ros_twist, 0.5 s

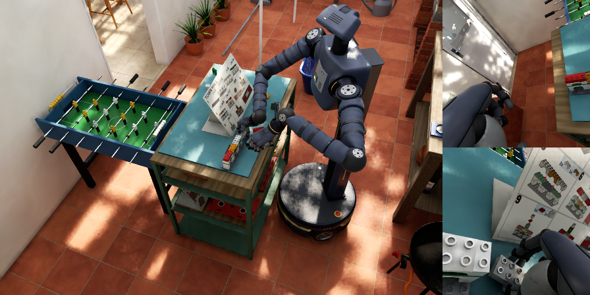R 493 -46 914, 0 0 -100, 55 -83 0, 28, tips 15 24 125, 24 67 127, 6 67 127, -10 40 66, -21 39 59. L 477 300 1184, 0 0 -100, -100 0 0, 35, tips 15 -12 111, 15 -81 112, 6 -43 74, -10 -40 66, -21 -39 59. Base. Camera 701 1341 2437, -3 -65 -76, -99 13 -7

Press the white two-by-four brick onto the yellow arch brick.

right_twist: {linear: {x: 0.000, y: 0.000, z: 0.040}, angular: {x: 0.00, y: 0.00, z: 0.02}}
right_gripper: {position: 0.011}
right_thumb: {thumb_x: 0.006, thumb_y: 0.049, thumb_z: -0.023}
right_index: {index_x: -0.003, index_y: -0.026, index_z: -0.011}
right_middle: {middle_x: -0.002, middle_y: -0.020, middle_z: -0.012}
right_ring: {ring_x: 0.000, ring_y: -0.002, ring_z: -0.009}
right_little: {little_x: 0.001, little_y: 0.000, little_z: -0.007}
left_twist: {linear: {x: 0.000, y: 0.000, z: 0.000}, angular: {x: 0.00, y: 0.00, z: 0.00}}
left_gripper: {position: 0.036}
left_thumb: {thumb_x: 0.000, thumb_y: 0.000, thumb_z: 0.000}
left_index: {index_x: 0.000, index_y: 0.000, index_z: 0.000}
left_middle: {middle_x: 0.000, middle_y: 0.000, middle_z: 0.000}
left_ring: {ring_x: 0.000, ring_y: 0.000, ring_z: 0.000}
left_little: {little_x: 0.000, little_y: 0.000, little_z: 0.000}
cmd_vel: {linear: {x: 0.000, y: 0.000}, angular: {z: 0.000}}
